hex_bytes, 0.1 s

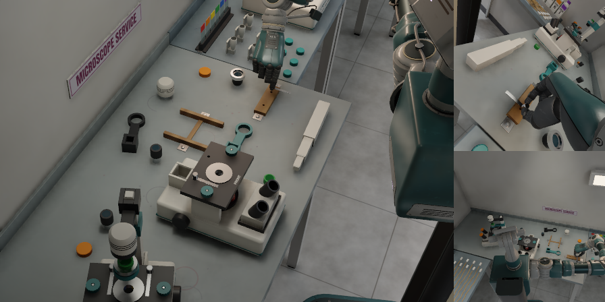R 174 1145 1301, -1 100 -7, -14 -7 -99, 0, tips 15 35 123, 17 57 124, 6 44 64, -10 41 57, -22 41 51. Base. Camera 1186, 4 73 68, 100 -5 0

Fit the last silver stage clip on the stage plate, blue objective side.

7D887D727800800800FFF800800800800800800800800800800800800800800800800800800
